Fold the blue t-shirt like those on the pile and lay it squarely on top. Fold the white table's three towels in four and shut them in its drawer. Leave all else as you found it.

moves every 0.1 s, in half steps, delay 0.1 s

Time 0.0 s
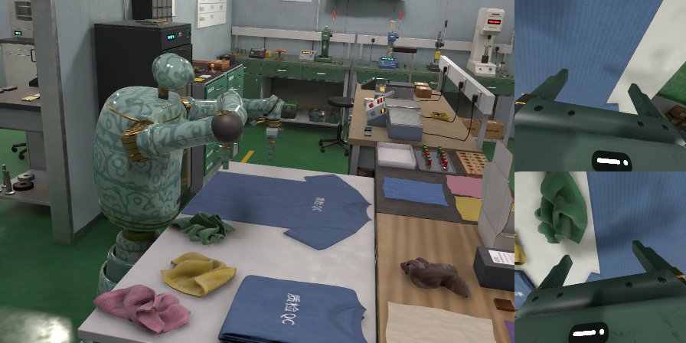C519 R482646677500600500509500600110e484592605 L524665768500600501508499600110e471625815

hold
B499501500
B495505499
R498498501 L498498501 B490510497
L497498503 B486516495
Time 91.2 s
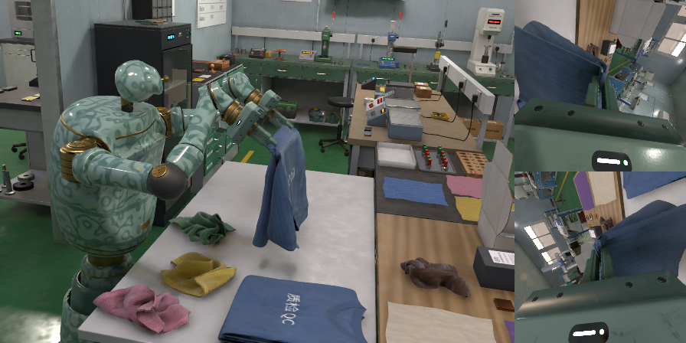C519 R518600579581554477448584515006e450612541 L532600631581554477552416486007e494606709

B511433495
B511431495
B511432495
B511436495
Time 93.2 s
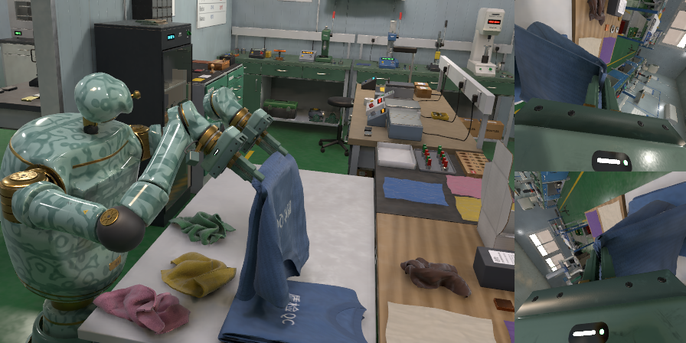C519 R508600513580554474448584517006e439612475 L524600565580554475552416484007e488606641

hold
hold
hold
hold
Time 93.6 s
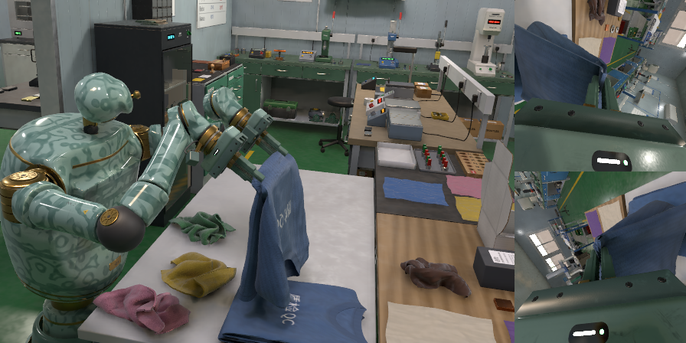C519 R508600513580554474448584517006e439612475 L524600565580554475552416484007e488606641

hold
hold
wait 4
R505498496500500497500 L505498496500500497500
R514498491499498496500 L514498491499498496500
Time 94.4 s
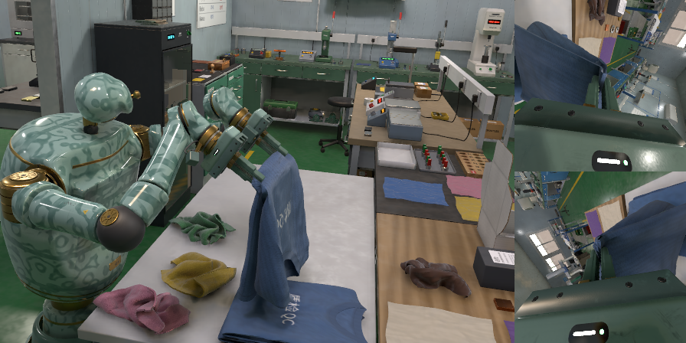C519 R508600513580554474449584516006e439612475 L524600565580554475552416484007e488606641

R526500484498498494500 L523500483498498494500
R534500479498498491500 L530500480498496491500
R542500475498496488500 L538500476497496487500
R546500471497496487500 L542500472497496487500
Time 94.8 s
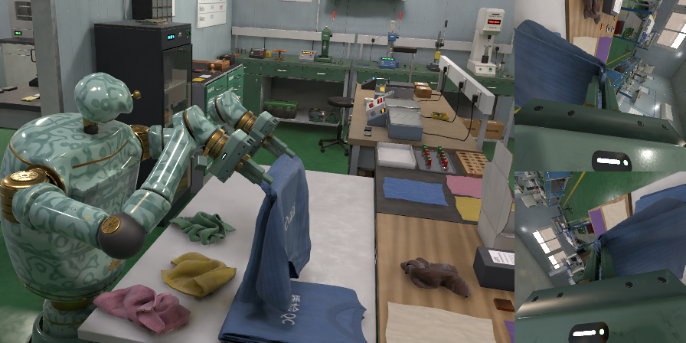C519 R514600510583551475452586515006e439616475 L530600561583550476548413486007e488608638

R550500469497496487500 L544500471497496487500
R551498470497496487500 L544498471496496485500
R549498472496494485500 L544498471496496485500
R549498472496494485500 L544498471496496485500
